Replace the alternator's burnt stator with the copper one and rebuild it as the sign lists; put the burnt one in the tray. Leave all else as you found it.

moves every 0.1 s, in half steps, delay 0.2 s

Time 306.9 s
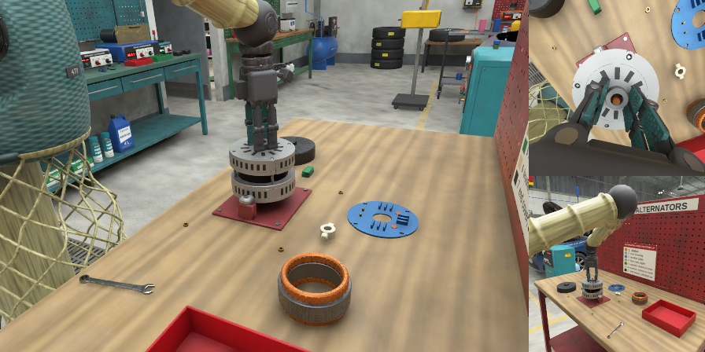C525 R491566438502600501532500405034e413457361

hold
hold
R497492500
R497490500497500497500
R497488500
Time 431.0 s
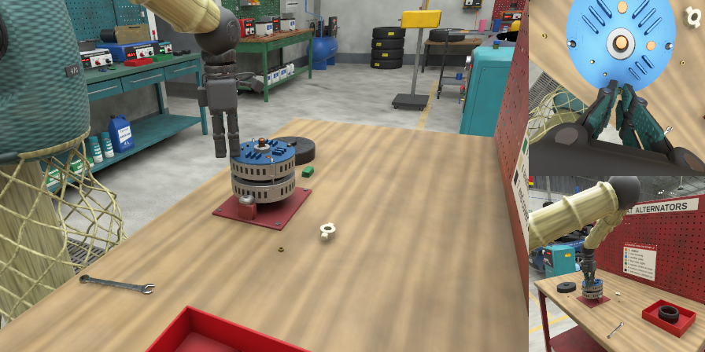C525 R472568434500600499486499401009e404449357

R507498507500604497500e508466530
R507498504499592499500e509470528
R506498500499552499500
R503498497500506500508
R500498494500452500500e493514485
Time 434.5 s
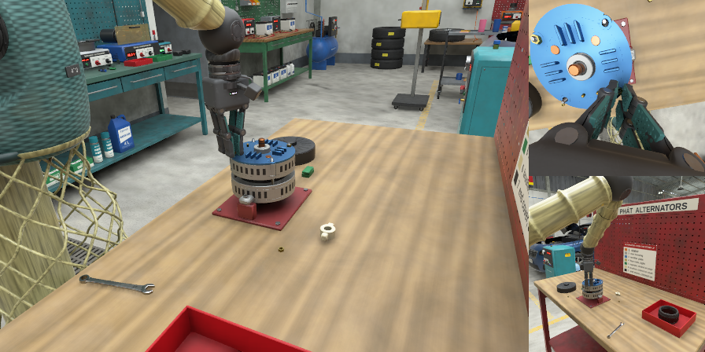C525 R474568435499600500419500442009e406442364

R496498490500398500500e490534468
R496502490499394501500e492534470
R498502493499396501500e494530475
R500500494500396500500
R501500493500396500500e493528479
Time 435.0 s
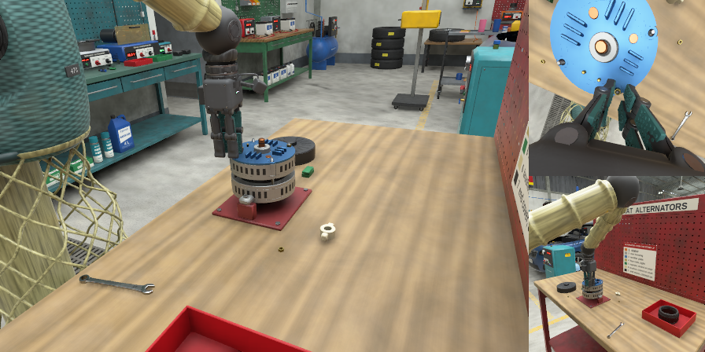C525 R473568433500600500494500400017e403450356

R503500491500396500500
R504500493499398501500e495526482
R506500494499398501500e498526484
R506500497500408500500e498522487
R504500499500446500500
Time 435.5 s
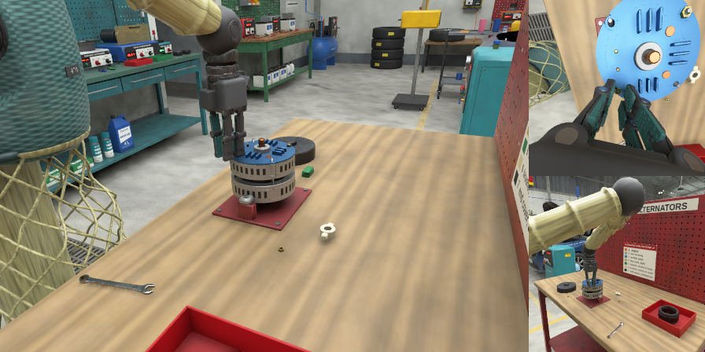C525 R474568431500600500579500438017e402457351

R500500500500490500489
R496500504500542500500
R493500507500582500500e502484510
R496500507499598499500e504482513
R496500507500602500500e505478515
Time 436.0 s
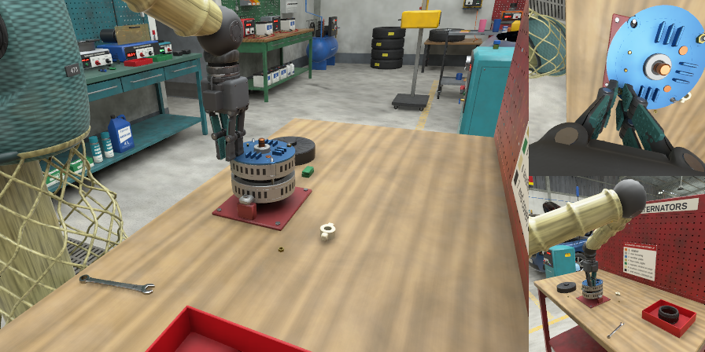C525 R474568431500600500580500440010e402457351

R497500509500602500500e506474520
R500500508500604500500e507474521
R502500510499604499500
R503500508499604499500e509470525
R506500508500604500500e508474524
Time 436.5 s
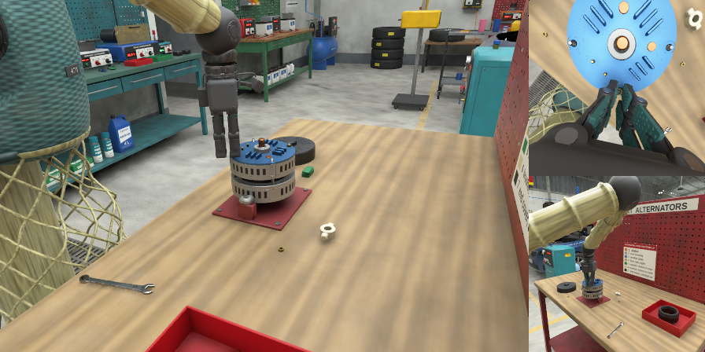C525 R473568433500600500498500400009e403451356

R507500507500604500500e510474527
R507500504499592499500e509470528
R506500503499554499500e505480518
R501500499499510499510
R499498496499458499508
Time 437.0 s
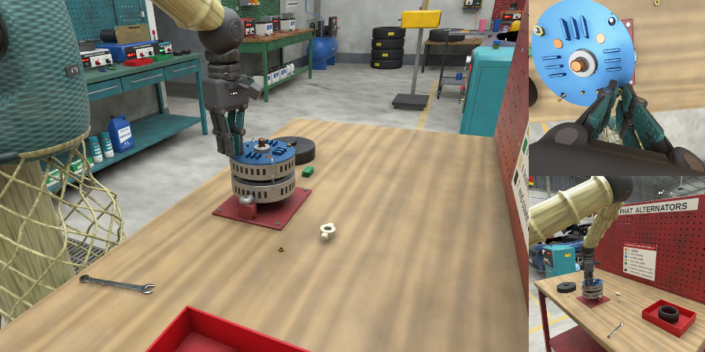C525 R474568435499600500421500439009e405443362

R496500493500418500500e492524476
R497500492499400501500e492534468
R498500490497394500500e492532470
R498500490500394500500e491528475
R498500493500396500500e490528476
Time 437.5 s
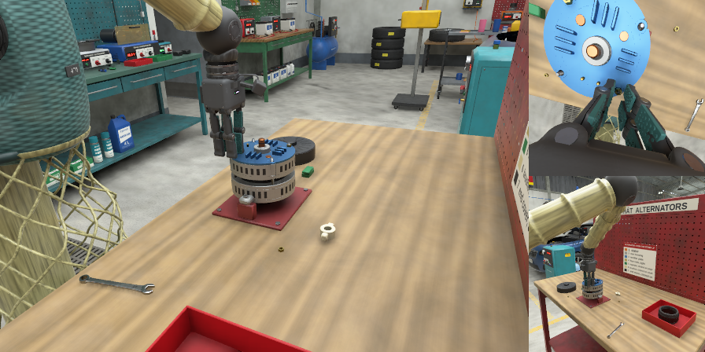C525 R473568434500600500476500403017e404448358

R501500493499398501500
R503502491499398501500e495526482
R504500493500400500500e494528480
R504500496500400500500e495524485
R506500497500408500500
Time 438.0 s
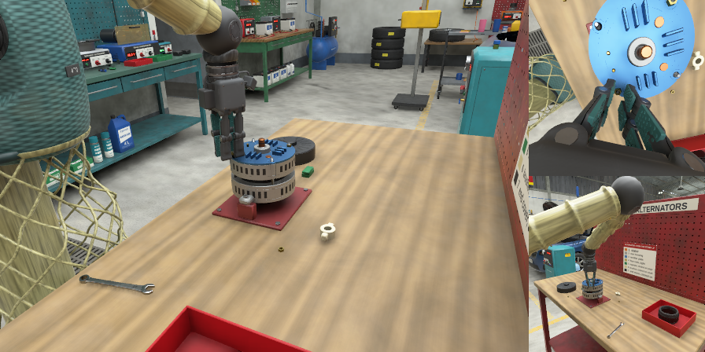C525 R474568432500600500559500419017e402454353

R504500499499444501500
R501500501500492500489
R496500504500544500500e501494504
R492500506500582500500e502488507
R494500506499598499500e503480511
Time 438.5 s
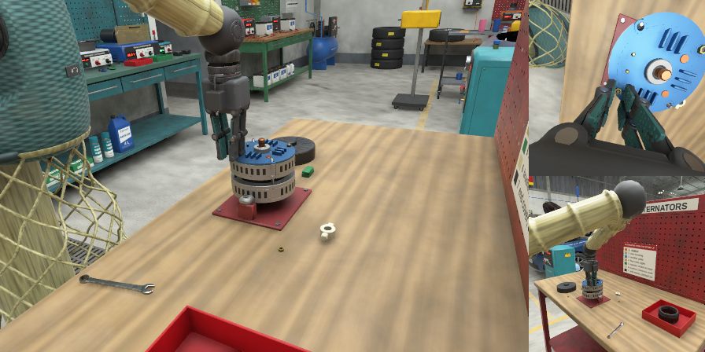C525 R474568431500600500585500447011e402457351

R496500507500602500500e505476515
R497500509500602500500e506476517
R500500508500602500500e507474521
R500500508500604500500e508472524
R503500508499606499500e510470527
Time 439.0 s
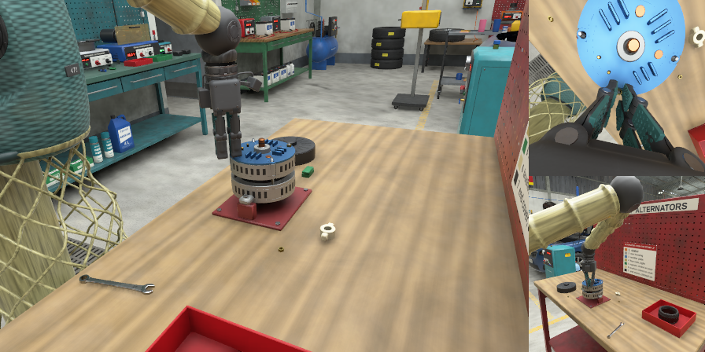C525 R473568433500600500508500400010e403451355

R504500507499604499500e512470528
R507500507500602500500e512468531
R506500506500592500500e510472530
R506500503499556499500e505482518
hold
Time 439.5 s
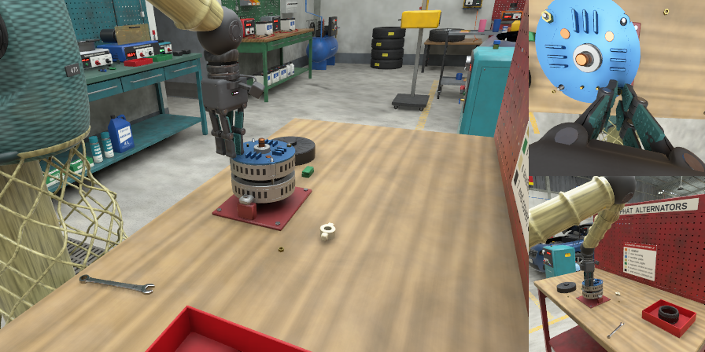C525 R473568435500600501429500429010e405445361

hold
hold
R499500496499458501510
R496500493499416501507e492524476
R496500493499396501500e491532469
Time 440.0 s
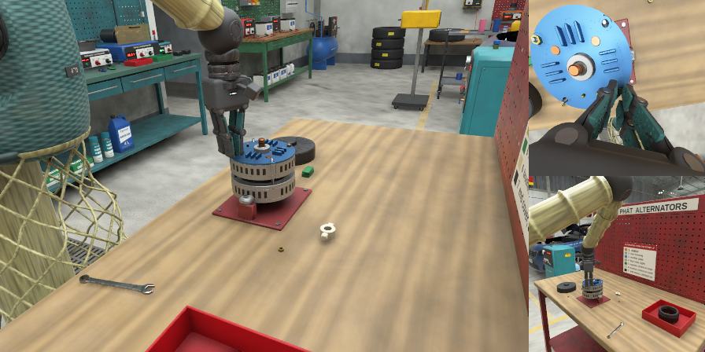C525 R474568435500600500426500433011e405443362

R496502493500396500500e491532472
R497502492500396500500e491530475
R498500493499396501500e492528476
R500500492499394501500
R503502491500398500500e495526482
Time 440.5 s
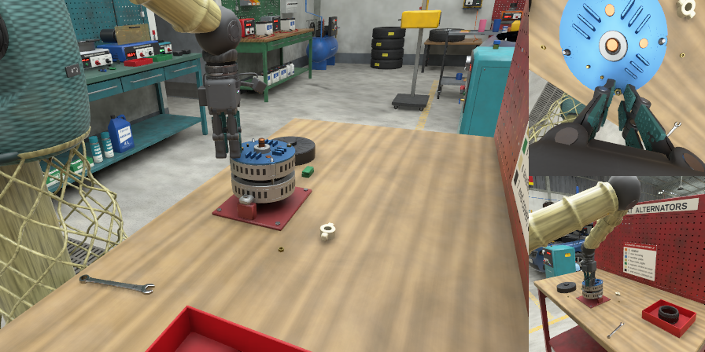C525 R473568433500600500513500401017e403452355

R504502493500400500500e497526483
R504502496499400501500e500522489
R506500497499408501500
R504500499500442500500
R500500500500484500491e500506497
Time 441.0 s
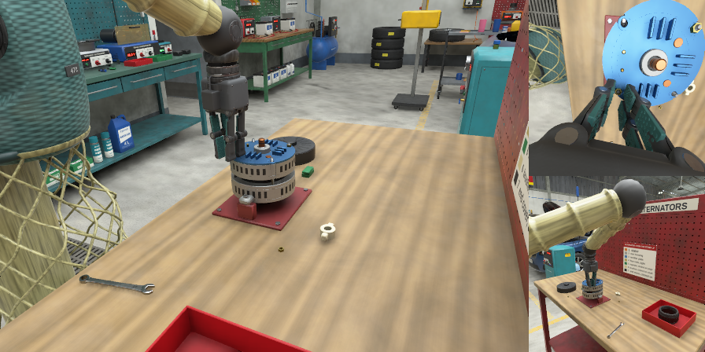C525 R474568431500600500583500444017e402457351

R497502503500538500491
R494500506499580499492e503486508
R496500507499598499500e503482511
R496500507500602500500e505478515
R497500509500602500500e507478518
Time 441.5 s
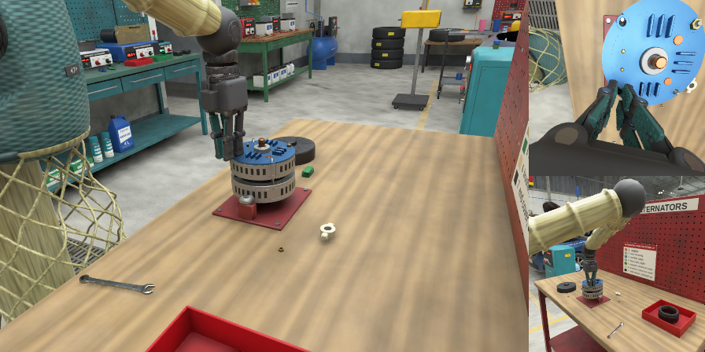C525 R473568431500600500562500421010e402456352

R500500508500604500500e507474521
R502500510500604500500
R504500510499604499500e510470527
R506500508499604499500e510470527
R507500507500604500500e512470528
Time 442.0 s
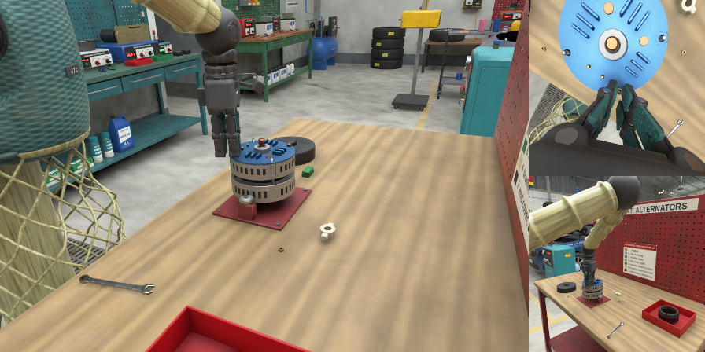C525 R473568434500600500480500402010e403450356

R509500506500596500500e510470530
R506500503499560499500e506480520
R503500500497516500510
R499500496499462501506
R496500493500420500500e491522478
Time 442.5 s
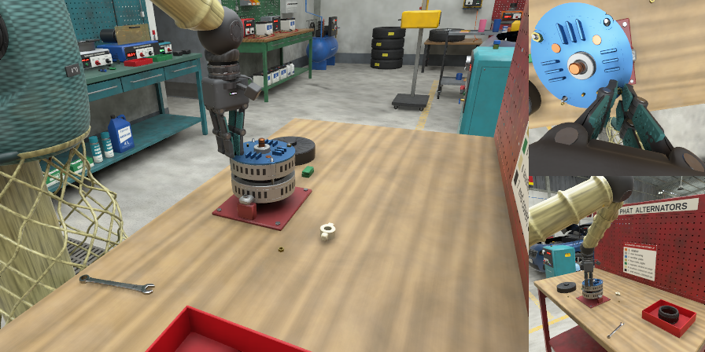C525 R474568435500600500420500441010e406443363

R496502493500402500500e491534469
R497502492500396500500e491534472
R498502493499396501500e494528477
R498502493499396501500e492528476
R500502492500396500500
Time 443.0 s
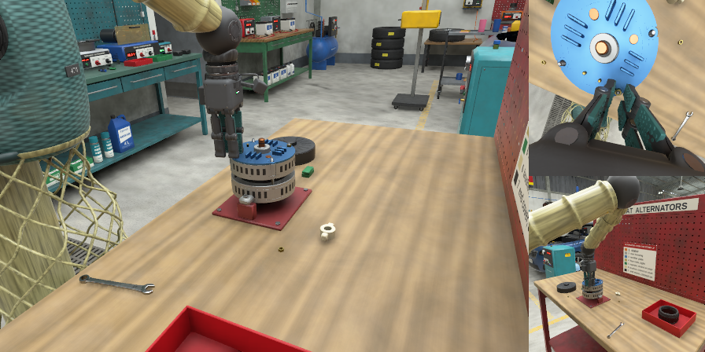C525 R473568433500600500493500400016e403450356

R503502491500398500500e494526480
R503502494499400501500e498526484
R506502494499400501500
R506502494499406501500e498520490
R503502497500440500500
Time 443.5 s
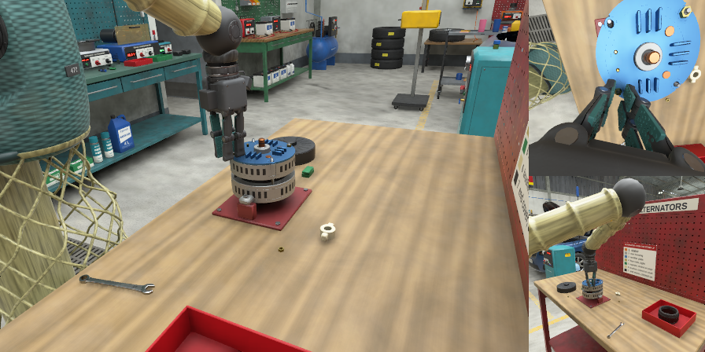C525 R474568431500600500571500430016e402456352

R500502500500486500492
R497502503500538500492
R493502507500580500490e504484510
R496500507499598499500e504482513
R497500509500602500500e506478517
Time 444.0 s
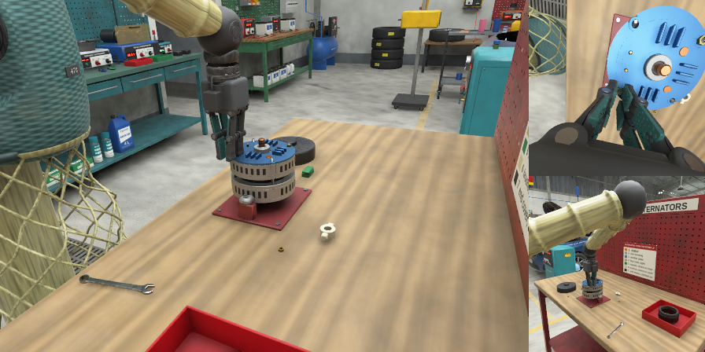C525 R473568431500600500576500435011e402457351

R497500509500604500500e506478517
R500500508500604500500e507476518
R502500510500606500500
R504500510499606499500e512470528
R506500508499606499500e512472528
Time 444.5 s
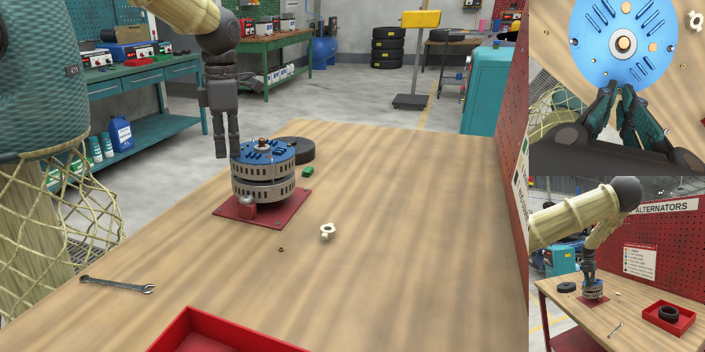C525 R472568433500600500501500400010e403452354

R507500507500604500500e510470530
R509500506500596500500e510470530
R506502503499562499500e507478521
hold
hold
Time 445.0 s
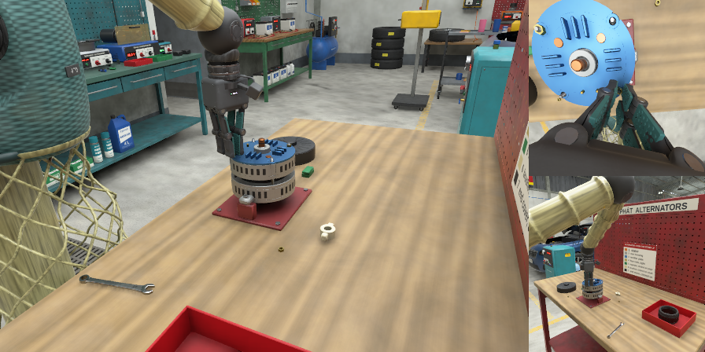C525 R474568435500600500420500440010e406444362

hold
R499500496499460501510e497514486
R497502492499418501507
R497502492500398500500e491530472
R496502493500396500500e491534472
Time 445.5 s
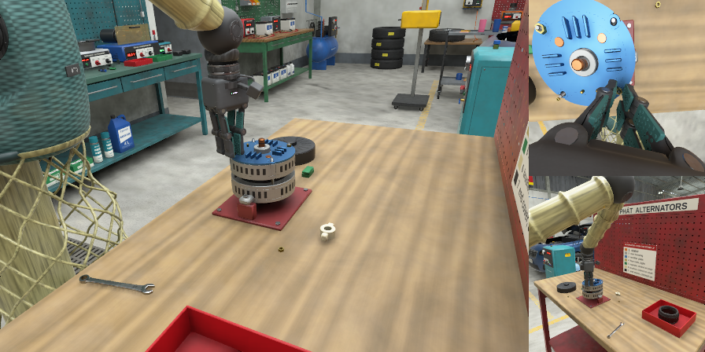C525 R473568435500600500439500421017e405446360

R496502493499396501500e492532476
R498502493499396501500e494526480
R501502493499396501500e494526480
R503502491499396501500
R504502493499400501500e497524483
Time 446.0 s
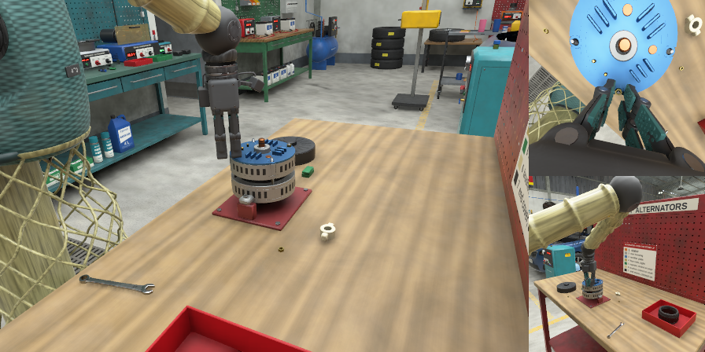C525 R473568433500600500522500403017e403452355

R506502494499400501500e498526484
R506502494500406500500e497524486
R503502497500442500500
R500502500499486501489
R496502504499538501500
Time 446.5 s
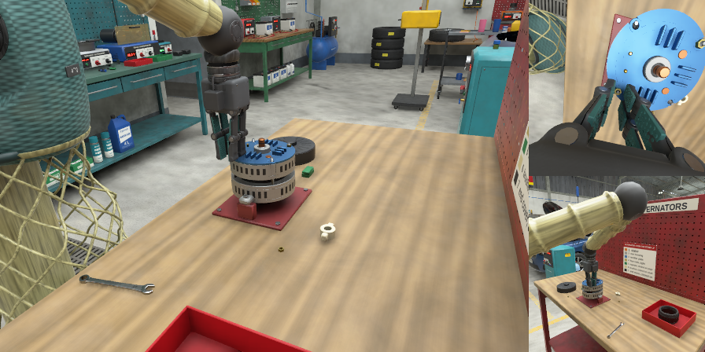C525 R474568431501600500590500456017e401459350

R494502506500580500500e502484510
R494502506499598499500e503482511
R496502507499600499500e506478514
R497502509500602500500e506476517
R500502508500604500500e507474521
